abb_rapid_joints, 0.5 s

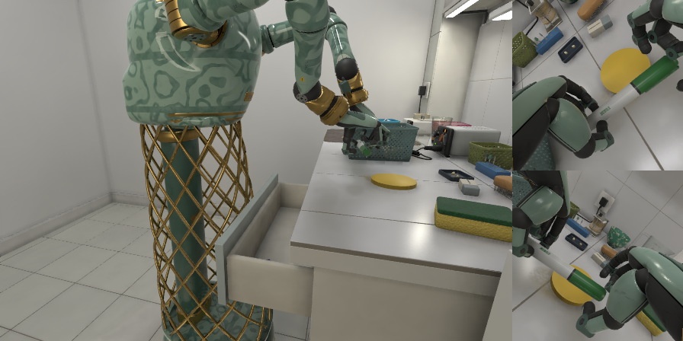R joints 99 25 40 119 4 58 -39, 425 -58 826, 22 26 -94, 96 8 25, 25, tips 13 13 90, 13 65 91, 5 36 62. L joints 110 5 39 95 82 37 -76, 416 31 816, -28 -15 -95, -95 -12 29, 4, tips 14 -26 90, 16 -49 91, 6 -38 53. Torso joints 664. Camera 359 -691 957, -28 92 -28, 96 29 -1
T_ROB_R: MoveAbsJ [99.2,25.5,39.6,118.6,3.7,57.6,-38.9], vmax, fine, tool0;
T_ROB_R: g_MoveTo 25.3;
T_ROB_R: Set_thumb [12.7,12.9,90.3];
T_ROB_R: Set_index [13.3,65.3,90.9];
T_ROB_R: Set_middle [5.3,36.3,61.9];
T_ROB_L: MoveAbsJ [109.5,5.2,39.2,94.5,82.0,36.5,-75.6], vmax, fine, tool0;
T_ROB_L: g_MoveTo 4.2;
T_ROB_L: Set_thumb [14.3,-26.5,89.8];
T_ROB_L: Set_index [15.7,-48.9,91.3];
T_ROB_L: Set_middle [5.5,-37.6,53.3];
Set_torso [664.2];

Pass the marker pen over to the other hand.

T_ROB_R: MoveAbsJ [98.3,25.0,39.6,117.9,3.2,57.8,-38.6], vmax, fine, tool0;
T_ROB_R: g_MoveTo 22.0;
T_ROB_R: Set_thumb [13.4,16.8,90.6];
T_ROB_R: Set_index [13.3,61.9,91.1];
T_ROB_R: Set_middle [5.3,35.9,61.3];
T_ROB_L: MoveAbsJ [109.6,5.2,39.2,94.6,82.0,36.5,-75.6], vmax, fine, tool0;
T_ROB_L: g_MoveTo 0.0;
T_ROB_L: Set_thumb [16.6,-42.6,80.6];
T_ROB_L: Set_index [18.6,-32.9,81.6];
T_ROB_L: Set_middle [5.6,-37.7,53.3];
